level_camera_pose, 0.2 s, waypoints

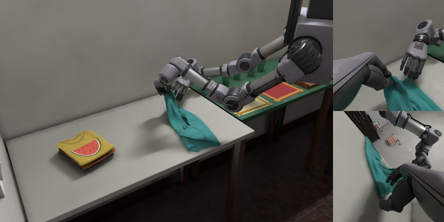R 55 857 1539, -44 83 -33, -8 -40 -91, 51, tips 15 14 124, 23 80 125, 5 81 126, -14 81 122, -35 81 109. L -5 762 1440, 18 95 26, 50 14 -85, 0, tips 14 -41 125, 21 -50 126, 5 -52 126, -11 -47 121, -28 -48 110. Base. Camera 1703, -1 52 85, 100 2 0
R514714635456583467492460409051t500500500i500500500m500500500r500500500l500500500 L499690610518595526550514415000t500500500i500500500m500500500r500500500l500500500 B500500500

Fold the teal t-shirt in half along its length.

R514714635456584467493460409052 Lt507459477i498523489m500514493r501500500
